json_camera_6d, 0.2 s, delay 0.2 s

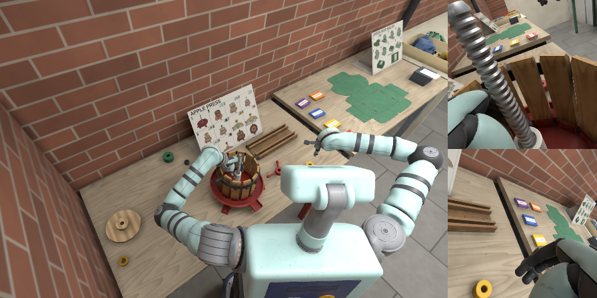R 417 4 1126, -3 64 77, 36 -71 61, 40, tips 13 13 104, 17 66 106, 4 65 105. L 65 112 1153, 29 79 54, -64 58 -51, 33, tips 13 -16 104, 18 -61 105, 4 -61 105. Base. Camera 1092, 3 -65 -76
{"right": {"position": [0.417, 0.004, 1.126], "rotation": [-0.931, -0.297, 0.211, 0.363, -0.706, 0.608], "gripper": 0.040, "thumb": [0.013, 0.013, 0.104], "index": [0.017, 0.066, 0.106], "middle": [0.004, 0.065, 0.105]}, "left": {"position": [0.065, 0.112, 1.153], "rotation": [0.713, 0.196, -0.673, -0.638, 0.578, -0.508], "gripper": 0.033, "thumb": [0.013, -0.016, 0.104], "index": [0.018, -0.061, 0.105], "middle": [0.004, -0.061, 0.105]}, "base": [0.000, 0.000, 0.000]}

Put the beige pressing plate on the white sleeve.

{"right": {"position": [0.417, 0.005, 1.126], "rotation": [-0.931, -0.297, 0.211, 0.363, -0.706, 0.608], "gripper": 0.040, "thumb": [0.013, 0.013, 0.104], "index": [0.017, 0.066, 0.106], "middle": [0.004, 0.065, 0.105]}, "left": {"position": [0.065, 0.112, 1.153], "rotation": [0.713, 0.196, -0.673, -0.638, 0.578, -0.508], "gripper": 0.045, "thumb": [0.013, -0.010, 0.104], "index": [0.018, -0.067, 0.105], "middle": [0.004, -0.069, 0.105]}, "base": [0.000, 0.000, 0.000]}
